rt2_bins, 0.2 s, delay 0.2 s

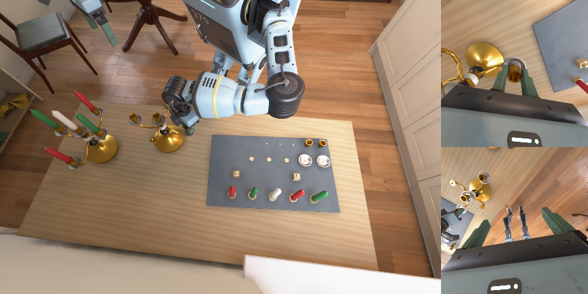R 489 -93 404, 0 0 -100, 0 -100 0, 110. L 470 229 148, 1 0 -100, 0 100 0, 28. Base. Camera 659 614 837, -29 -31 -91, -69 72 -3

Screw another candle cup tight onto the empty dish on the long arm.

0 128 128 128 128 128 128 0 128 128 128 128 129 69 214 128 128 128
